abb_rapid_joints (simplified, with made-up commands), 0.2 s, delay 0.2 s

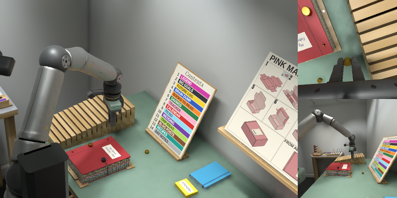R joints 44 39 -21 92 16 52 33, 332 -482 101, 0 0 -100, 97 -24 0, 17. Torso joints 493. Camera -1069 356 1282, 68 -49 -54, -56 -83 6
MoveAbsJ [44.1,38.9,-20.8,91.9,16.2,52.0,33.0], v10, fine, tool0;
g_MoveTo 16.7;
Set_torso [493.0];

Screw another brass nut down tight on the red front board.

MoveAbsJ [52.3,35.2,-9.6,94.4,7.3,51.0,-9.5], v300, fine, tool0;
g_MoveTo 9.7;
